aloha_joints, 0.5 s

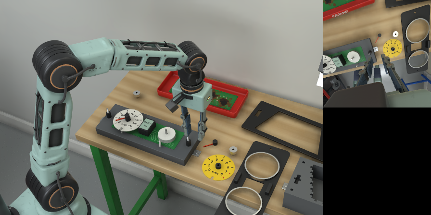R joints 17 12 -9 104 2 64 -34, 426 -181 90, -1 0 -100, 12 -99 0, 32. Torso joints 256. Base. Camera -358 -755 1163, 53 47 -70, 59 -80 -9
[0.290, 0.212, -0.160, 1.822, 0.039, 1.116, -0.586, 0.23, 0.256, 0.000, 0.000, 0.000]

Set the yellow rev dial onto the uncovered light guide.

[0.417, 0.373, -0.200, 1.771, 0.081, 1.009, -0.768, 0.23, 0.256, 0.000, 0.000, 0.000]
